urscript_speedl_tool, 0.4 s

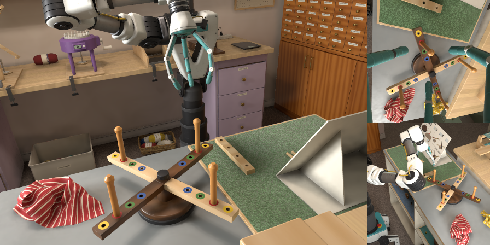R 10 287 815, 13 94 -33, 6 -34 -94, 86, tips 0 -50 199, 43 25 199, -43 25 200. Base. Camera 588, -3 46 89, 100 6 0

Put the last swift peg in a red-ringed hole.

halt
